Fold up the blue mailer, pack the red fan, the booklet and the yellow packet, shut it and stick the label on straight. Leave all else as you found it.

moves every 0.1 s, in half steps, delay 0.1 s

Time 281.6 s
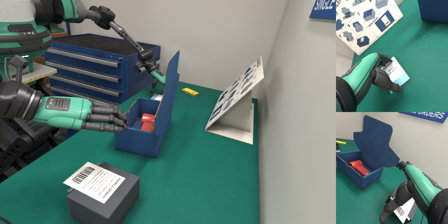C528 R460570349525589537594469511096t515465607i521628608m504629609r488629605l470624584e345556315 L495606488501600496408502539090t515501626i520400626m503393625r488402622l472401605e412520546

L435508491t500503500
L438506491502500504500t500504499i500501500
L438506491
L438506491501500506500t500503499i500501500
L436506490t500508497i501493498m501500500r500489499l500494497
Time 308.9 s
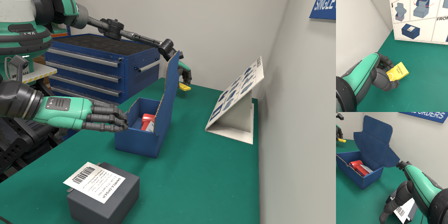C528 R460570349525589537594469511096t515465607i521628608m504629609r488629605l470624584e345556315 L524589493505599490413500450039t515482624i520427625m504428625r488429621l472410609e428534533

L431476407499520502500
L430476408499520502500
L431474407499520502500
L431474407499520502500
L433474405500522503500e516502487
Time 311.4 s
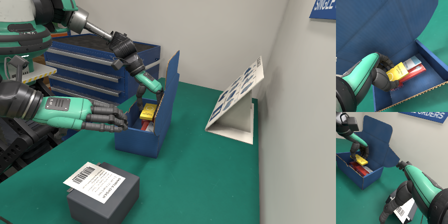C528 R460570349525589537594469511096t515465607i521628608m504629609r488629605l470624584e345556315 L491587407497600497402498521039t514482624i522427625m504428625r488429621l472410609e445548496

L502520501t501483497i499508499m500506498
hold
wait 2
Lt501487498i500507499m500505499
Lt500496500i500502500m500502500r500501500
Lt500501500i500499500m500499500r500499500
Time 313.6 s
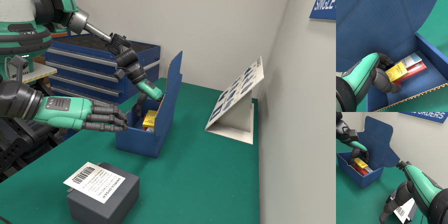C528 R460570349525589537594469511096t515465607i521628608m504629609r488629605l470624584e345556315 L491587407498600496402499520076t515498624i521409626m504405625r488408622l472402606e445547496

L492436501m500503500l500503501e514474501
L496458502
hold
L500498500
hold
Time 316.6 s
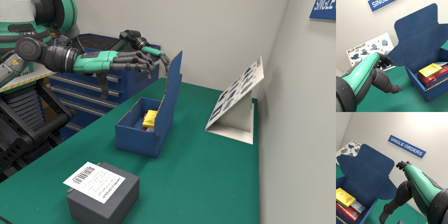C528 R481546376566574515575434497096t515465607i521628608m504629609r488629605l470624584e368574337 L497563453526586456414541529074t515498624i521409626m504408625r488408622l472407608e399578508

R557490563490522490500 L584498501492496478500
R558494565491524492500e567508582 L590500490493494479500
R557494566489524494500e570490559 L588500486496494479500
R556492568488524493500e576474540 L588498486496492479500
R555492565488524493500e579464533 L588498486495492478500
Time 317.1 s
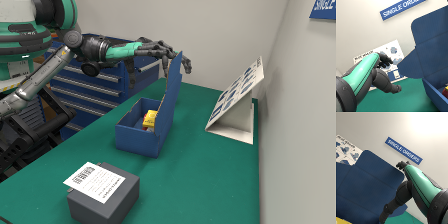C528 R496543393571570494569429489096t515465607i521628608m504629609r488629605l470624584e387574355 L520562451543577453422558522074t515498624i521409626m504408625r488408622l472407608e409577502

R552496560491522492500e574458529 L584498485495494481500
R528514538496514499500e548468508 L554500490497496488500
R499530517499506504500e517482483
R469528506e497496469
R451516507e484506475
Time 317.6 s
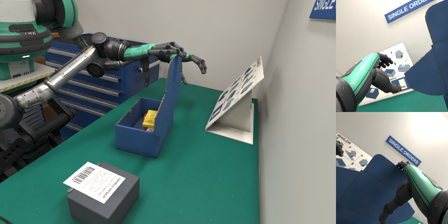C528 R500547401570569483567428484096t515465607i521629608m504629609r488629605l470624584e396568356 L532561450552571452427566518074t515498624i521409626m504408625r488408622l472407608e415575498

R446514510500500497500e473516483
R452522512499500494500
R458532510498500490500
R464544510496500489500e453528495
R471554505496500492500i499495504r500499501e453526498
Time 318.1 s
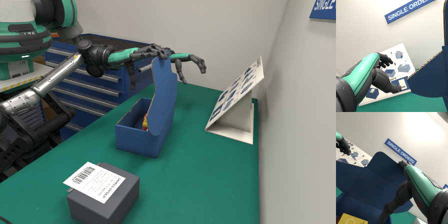C528 R488552404576562482561422485096t515465607i521634603m504630609r488632603l470624584e388573352 L532561450552571452427566518074t515498624i521409626m504408625r488408622l472407608e415576498

R478564505497500495500i499492506
R488574503498500496500i499490508r500496504
R494578501498500499500i500488509m500498501r500495504
R498570499500500500500i500489508r500496503
R501564498i500492506r500499500
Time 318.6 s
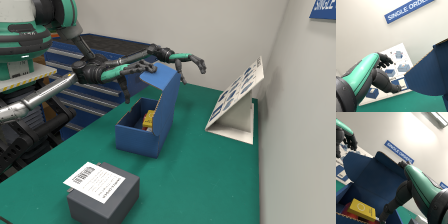C528 R484566405580556481555417487096t515465607i521629608m504630609r487629606l470624584e378577351 L532562450552571452427566518074t515498624i521409626m504408625r488408622l472407608e415576498

R501554498499500502500i500493505r500501499
R497538497500500503500
R478494485507496513500e488496477
R459446472513494526500i500495503e486490460
R446416462516492531500i499497502e491486460
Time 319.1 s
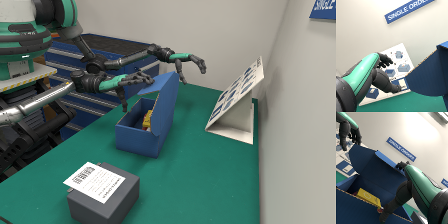C528 R479568403576563485561422485096t515465607i522625611m504629609r487630605l470624584e375577347 L532561450552571452427566518074t515498624i521409626m504408625r488408622l472407608e415576498

R445416466515492530500i499499500
R464446481508494519500i499501499
R487478494i500502498
R500498500500500503500i500502498
Ri500503498
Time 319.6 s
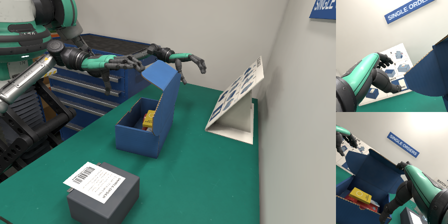C528 R471557399567574493572433483096t515465607i521626610m504629609r487630605l470624584e375575343 L532561450552571452427566518074t515498624i521409626m504408625r488408622l472407608e415576498

Ri500503498
hold
hold
R498500499
hold
hold
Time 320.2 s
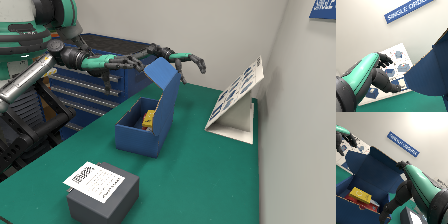C528 R471557398567574493572433483096t515465607i521628608m504629609r487630605l470624584e374575343 L532561450552571452427566518074t515498624i521409626m504408625r488408622l472407608e415576498

R498498499
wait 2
R503492464504498501500t500504505i500495505m500495505r500495505l501495505
R508484427507494503500t500510509i500490509m500489509r500489509l502491510
R507480405510492503500t500511508i500488509m500488509r500488510l502491510e464462420
R507478405512492504500t500510506i500486509m500487508r500487509l501491508e464454420
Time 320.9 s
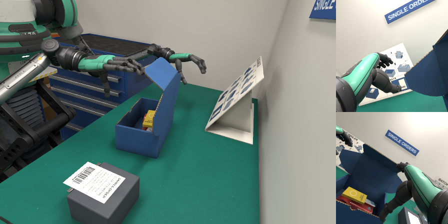C528 R472555387566576499574435482096t515473615i521620616m504620617r487621613l471617593e370571333 L532561450552571452427566518074t515498624i521409626m504408625r488408622l472407608e415576498

R508478407512492504500i500486508m500488507r500488508l501489508e462450426
R509476409510492503500t500504502i500489507m500489506r500487506l500489508e460448432
R509478409510494503500t500503502i500489505m500489504r500487503l500490507e457444435
R511480409510494503500t500504503i500489503m500489502r500488501l500491506
R518486417509494502500t500507504i500490501m500489500r500488500l500493504
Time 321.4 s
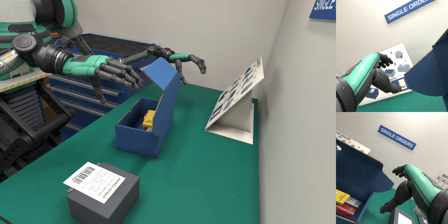C528 R474550363562577510578440481096t515481620i521601625m504602625r488601621l472601604e359557316 L532561450552571452427566518074t515498624i521409626m504408625r488408622l472407608e415576498

R528494430507494498500t500508504i500495500m500489500r500494500l500492504
R542502444505496494500t500511504i500496500m500495500r500494500l500497501
R552512454503496493500t500512502i500496500m500496500l501496502
R555516460502496491500t500510501
R555516460503498490500t500505500
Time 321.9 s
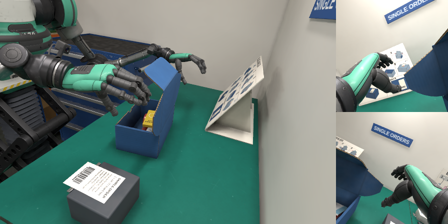C528 R485551349565574517576437482080t515497625i521592625m504592625r488592621l473593608e359553312 L532561450552571452427566518074t515498624i521409626m504408625r488408622l472407608e415576498

R554516459503498490500t500504500
R553514463502498491500i500499500m500499500
R549518483499498494500t500507501i500496500m500498500 L498500496
R545522505t500501500i501500500m500500501 L498500493
R540526517t500505500i500498500m500499500 L498500490
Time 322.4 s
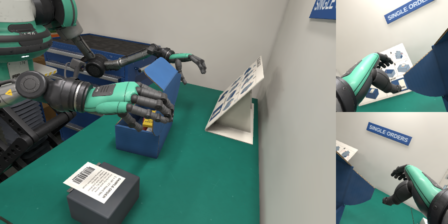C528 R499555343569570519573433483072t515503625i521589625m504590625r488592621l473593608e367555315 L532562449552571452427566518074t515498624i521409626m504408625r488408622l472407608e415576498

R539524518t500499499i500502500m500501500 L498498490
R539522516 L498498490
R536520513t500498500 L498498490
R524514509
hold
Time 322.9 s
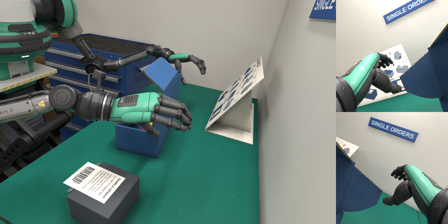C528 R508561346569570519573433483074t515502624i521591625m504591625r488592621l473593608e376558321 L531561447552571452427566518074t515498624i521409626m504408625r488408622l472407608e415576496

hold
hold
hold
R495500516 L488500486
R487500533 L476500473
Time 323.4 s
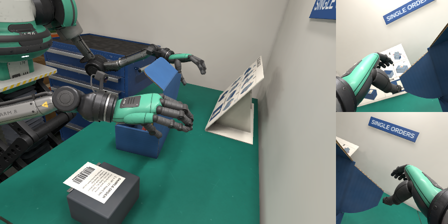C528 R508561347569570518572433483074t515502625i521591625m504591625r488592621l473593608e375559322 L530561446552571452427566518074t515498624i521409626m504408625r488408622l472407608e414576496

R470502537503502500500 L459502477
R458500530503504500500e468524511 L448500491497498500500
R452502534506504499500e466524511 L441502491493496502500
R456504539512504502500t506499500 L444502483491494505500t506500501
R463506542519502505500t508500500 L449506477484498513500t508500501e460516486
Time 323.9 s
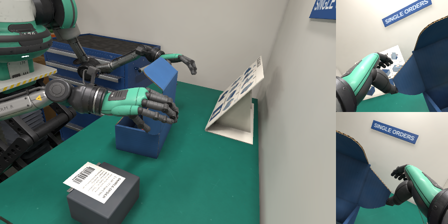C528 R498561356569569519572434479074t510502624i521591625m504591625r488592621l473593608e368565325 L518562442552570451426565515074t510498624i521409626m504408625r488408622l472407608e404581493

R473510543525498507500t508500500 L457510473479504519500t508499501e473506504
R487510536530492511500t506500500 L473510476478510524500t507499500e495498516
R496506527533484513500t505500500 L486506479477514525500
R502504520533482513500 L494504482476516527500
R503504518533482513500 L494506482476518527500
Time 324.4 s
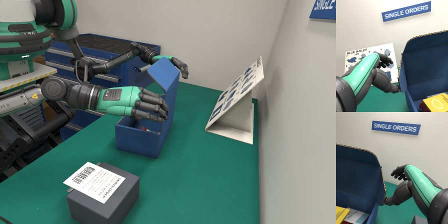C528 R494563365560568543580448471074t516502624i521591625m504591625r488592621l473593608e367564323 L511564436533568435415551511074t516497624i521409626m504408625r488408622l472407608e403581495

R503504518531484512500t502500501 L495506483477516525500t503500500
R503504515528484513500 L497506485481514523500
R504506514527486511500 L500506487481514523500t502500500
R507506511527488511500 L501508486482514522500
R507508513526488513500t501499500 L501510486482512522500
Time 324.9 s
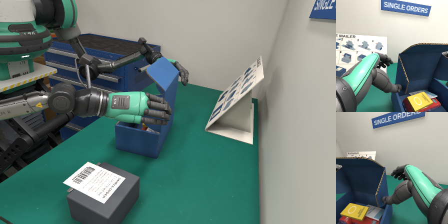C528 R495564370545559566589465471073t517503625i521591625m504591625r488592621l473593608e371556318 L509565431508560420408535516073t516497624i521409626m504408625r488408622l472407608e409579495

R507508513524488512500 L500508484484512520500t501501500
R508504519516490505500 L498504480489510514500
R508500525509492502500t500500499 L496502473493506505500
R510498529 L495500468497504500500t501501500
R509500528503496500500 L495500471497504500500t500501500
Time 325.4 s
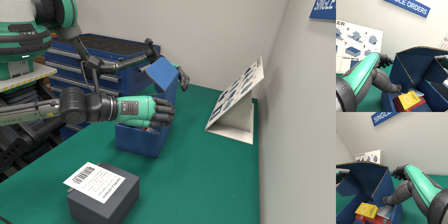C528 R497565375536553577593473475074t515502624i521591625m504591625r488592621l473593608e376554318 L508566425496553415406527521074t516498624i521409626m504408625r488408622l472407608e412579492

R506500518t501500500 L497498482
R502500507
hold
hold
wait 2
R501500506497486495500 L499500494502516494500
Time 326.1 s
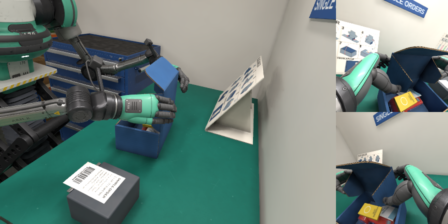C528 R497565378536552578593472476074t515502624i521591625m504591625r488592621l473593608e377555319 L508566423495552415406527522074t515498624i521409626m504408625r488408622l472407608e412579491

R500500510492470491500t501500501 L496500489502530488500
R501498511492464488500 L494498488501538486500
R499498514493462487500 L493500487501538486500
R497498516494462485500t501501500 L492498488501538486500
R495498516493462487500 L490498490501536486500t500499501
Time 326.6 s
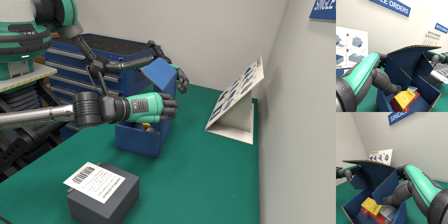C528 R497565380519554582593463503074t515502625i521591625m504591625r488592621l473593608e384557324 L506566421478555419419536547075t516498624i521409626m504408625r488408622l472407608e422573491

R490500515490466484500 L486500492502534481500
R486502514487472482500 L482504493502528478500t500499500
R479508514483482476500 L474508497504520473500r500502500l500501501
R469514513480490471500 L466514501505510465500t500494500i500504500m500502500r500506500l500505502
R461520510481492469500t500502500 L461520507506506464500i500506500
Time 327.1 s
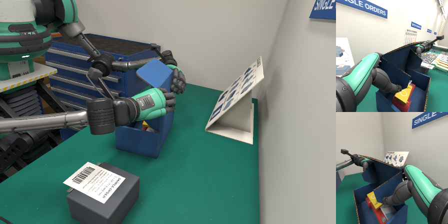C528 R493567384509562578582451530075t516501625i521592625m504591625r488592621l473593608e386559328 L501567420471562427442549565076t515499624i521407625m504408625r488409622l472407608e424572490

R461524504481494472500 L462526513505506468500t500492501i500508501m500503501
R465528502483494479500 L466528517506508474500t500492500m500504500r500503500l500503500
R470526499484492485500i500498500 L473528514506508479500t501496500i500508501m500503500
R483516499 L484520510507506488500t501500500i500507501m500501500
R494504501497498497500 Lt501503500i500506500m500499500
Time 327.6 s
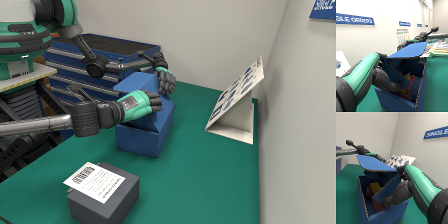C528 R484573384518571568568441543074t515502624i521592625m504591625r488592621l473593608e379562326 L493573423484571431459559570067t515492625i521407625m504413625r488415622l472414609e416576494

R500500500 Lt501503500m500498500
Lt501503500i499505500m500499500
Rt500502500i500501500
Lt501501500
R498492496t500499500i500502500m500502500r500502500l499502499 Lt501501500
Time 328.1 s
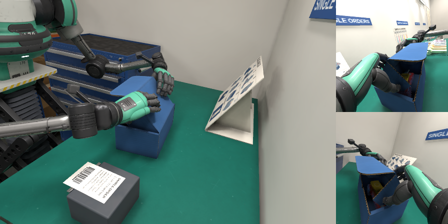C528 R484573384518571568568441543074t515502624i521591625m504591625r488592621l473593608e379562326 L493574423484572432460558571072t515496625i521407625m504411625r488416622l472414609e417576494

R493472477i500502500
R489456460499502502500
R487454459498510509500e481466459 Li500504501
R488462467499522520500l501499501
R489472478499534530500t500499500
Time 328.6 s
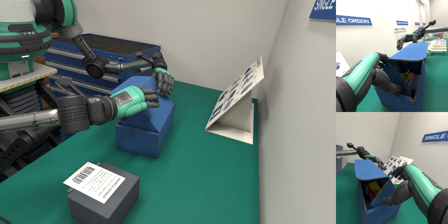C528 R482566377518572567573444540077t515501624i521593625m504593625r487593621l472595607e375556319 L493574423484572432460558571073t515497625i521406625m504411625r488416622l472414609e417576494

R487480487497542536500l500499500
R486484492497546539500l500501500 Lt501499500i500505500
R483484492499546540500 Li500506500
R482486491497546542500l500500501
R483488489497542536500l500500501 Li500505501
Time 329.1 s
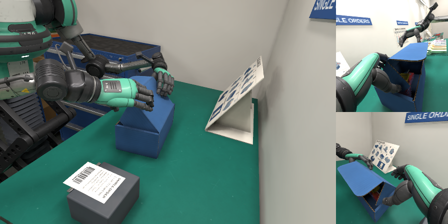C528 R478561373517579558596473509078t515500624i521593625m504593625r488594621l472595607e370542309 L493574423484572432460558571073t515497625i521406625m504411625r488416622l472414609e417576494

R491492492498526522500 Lt501500500
R497496497
hold
hold
R500484513492514517500t500504500i500496500m500496500r500495500l500489502 Li500503500
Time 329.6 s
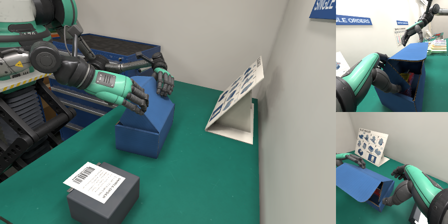C528 R476560372515582555599486494078t515500624i521593625m504593625r488594621l472594607e370541308 L493574423484572432460558571074t515497624i521406625m504411625r488416622l472414609e417576494

R501468524485528532500t500510500i500490500m500490500r500490500l500488502 Lt500499500i500501500
R504464537479528532500t500512500i500488500m500488500r500488500 Lt500501500i500499500m500499500r500499500l500499500
R505474542478520524500t500503500i500499500m500499500r500495500l500500501 Lt500502500i500498500m500498500r500498500l500498500
R504486549479510514500t500508500i500497500m500499500r500496500l500499500
R506494553481502508500t500503500i500497500m500497500l500499500
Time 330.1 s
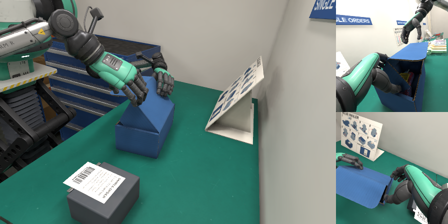C528 R477555379506591541597505476060t515509624i521585625m504584625r488583621l472585609e388538315 L493574423484572433460558571077t514499624i521404625m504410625r488414622l472412609e417576494

R506498556481498505500i500497500m500497500
R506500556481498505500t501508500i500494500m500495500
R505508548484500500500t500501500i500499500m500499500 Li500501501
R504518537488500496500t500499500 Li500502501
R501528521493500492500
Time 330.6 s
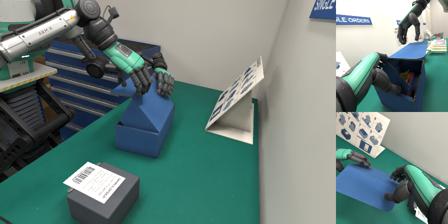C528 R478556392503597526597504476048t515516624i521579625m504580625r488581621l472583609e400537324 L493574423484572433460558571079t514500624i521403625m504409625r488414622l472412609e417576494

R498534512496500489500 L499496502t501499500
R496534505496500476500 L502484514
R495530506496498463500 L507468529
R493524505495498458500 L510458539
R492524507495498458500 L509460540500498500500i500501499m500499500r500499500l500499500
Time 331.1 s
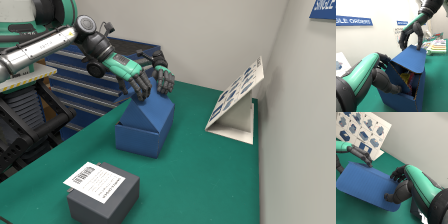C528 R479563394522595522596483477052t515513624i521580625m504581625r488581621l472583609e394544322 L494570427484572433460558571077t515499624i521405626m504409625r488414622l472412609e418574497

R497526503497500462500 L509472543501488498500m500498500r500493500l501496499
R504530501498498468500e468524492 L509486546504474498500i500501500r500492500l500495499e471510520
R510530498497498475500e475518496 L510500549507462495500t500501500r500494500l500495498
R511530496498498480500e480518499 L510508549509456495500
R507526498498500486500e483516499 L509510546509458495500
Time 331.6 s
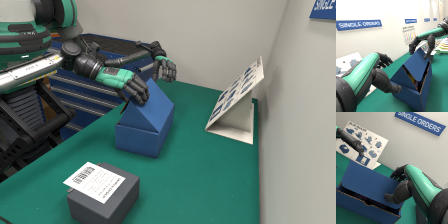C528 R480569395548586520587456479053t515512624i521580625m504581625r488581621l472583609e386549320 L497566439499575434448556564077t515499624i521406626m504407625r488406622l473408608e410576503

R498526499500500490500t499501500 L508510537508464493500
R493522499501500493500t499502500 L508508535508466493500
R490524500501500496500 L507510533508466496500
R492522501501500506500m500499500 L507508533508466496500
R494522501501502518500t499503500 L508508532507466495500
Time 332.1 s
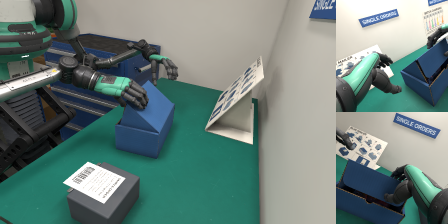C528 R479574395553582520584450479055t515511624i521580625m504582625r488582621l472583609e383552320 L500568449523579443431555548078t515500624i521406626m504407625r488406622l473407608e398579505

R500520500501504531500t499503500i500499500m500499500r500500501l500499500 L508508532508468493500
R499520504500506538500t500508500i500497500m500498500l500495500 L508510532508468493500
R491512521489506532500t501509500i500496500r500499500 L508508532508466496500
R480504535480508522500e556496539 L507508529508468496500
R476500540477506515500 L507506526507474495500
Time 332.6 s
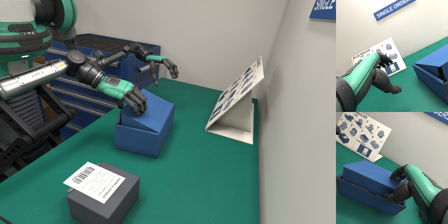C528 R476578397532594514593471477048t515517625i521577625m504583625r488582622l472578609e392551325 L502571458542581458422555529078t515500624i521406626m504407625r488406622l473407608e390582501

R480504535482506513500t500495500i500503500l500505500 L504506521505480497500
R486510527489504514500i500504500 L501502511501488498500
R492510517m500496500 L500500503
R496506505499500504500
R499502502m500495500
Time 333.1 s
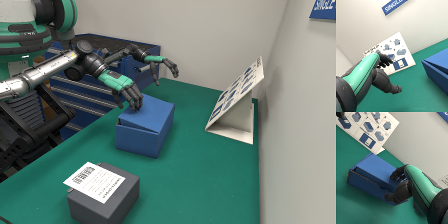C528 R472579404524597502594477476052t515514625i521580625m504582626r488581621l472583609e399551332 L504572462548581466420556520078t515500624i521406626m504407625r488406622l473407608e387583497

hold
R500500500m500495499
L500498500
R499502502500500503500 L503496500
R498506506501500506500
R496512512501500508500
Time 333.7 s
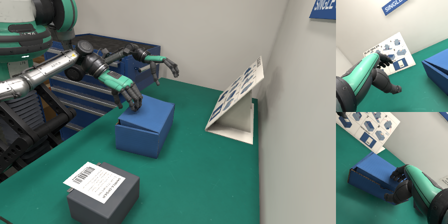C528 R472580404522598502595479476051t515513625i521580625m504579625r488581621l472583609e399551333 L504571462548581466420556520078t515500624i521406626m504407625r488406622l473407608e388583497

R494516513500500510500 L500498500
R494518513498500512500
R495512509m500499500
hold
R499500502502500501500m500500501
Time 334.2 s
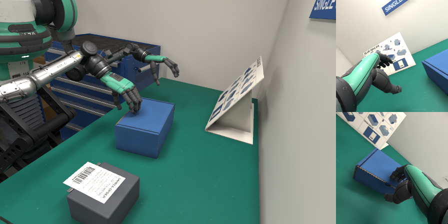C528 R470583406515599501596485476051t515513625i521580625m504579625r488581621l472583609e401552335 L504571462548581466420556520078t515500624i521406626m504407625r488406622l473407608e388583497

hold
Rm500501501
hold
R500482500m500501500
R501460498
R501460498
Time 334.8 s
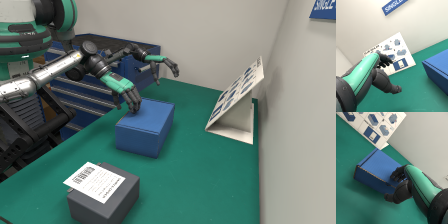C528 R470581407515599502596486476052t515513625i521580625m504580626r488581621l472583609e402551335 L504571462548581466420556520078t515500624i521406626m504407625r488406622l473407608e388583497

Rm500501500
R500496500
hold
R500498500
Rt500498500i500503500m500497499r500499500
Rt500491501i499509501m500483491r500488497l501496500
Rt500484500i496519500m501470475r501469483l503479496
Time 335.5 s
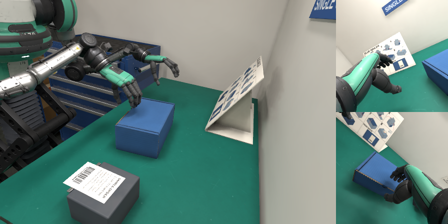C528 R470577406515599502596486476053t515512625i521582625m504579625r488580621l472583609e402551335 L504571462548581466420556520078t515500624i521406626m504407625r488406622l473407608e388583497

Rt500482500i495520499m502469459r502463462l506459478
Ri496512498m502480463r502472452l506461457
Rt500489498i498507498r501489463l503479457
Rr501498482
Rm500500495
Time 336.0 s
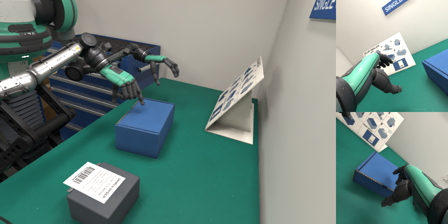C528 R470577406515599502596486476068t515491624i516604624m506543579r490540569l479538565e402551336 L504571462548581466420556520078t515500624i521406626m504407625r488406622l473407608e388583497

Rm500500495r500500498l500501497
R504496485498500496500t500504501i500491501
R513484446494502485500t500511501i499489501
R521474409489502476500t500512501i500488501e461474433
R525470392488500473500t500513500i500488500
